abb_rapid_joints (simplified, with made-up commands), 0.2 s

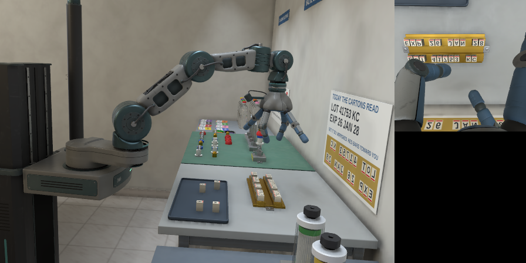R joints 13 -38 42 50 3 88 -28, 668 162 189, 0 0 -100, 64 76 0, 50, tips 0 -34 158, 124 0 138, 0 35 157, -124 0 138. Torso joints 587. Base. Camera 570 -1082 437, -13 97 -19, 99 14 5
MoveAbsJ [13.5,-38.1,41.7,49.6,2.8,88.4,-28.0], v10, fine, tool0;
g_MoveTo 49.9;
Set_thumb [0.0,-34.3,157.6];
Set_index [123.8,0.0,138.3];
Set_middle [0.0,34.6,157.2];
Set_ring [-123.7,0.0,138.4];
Set_torso [587.5];
Set_base [0.0,0.0,0.0];

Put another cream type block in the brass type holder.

Stop;
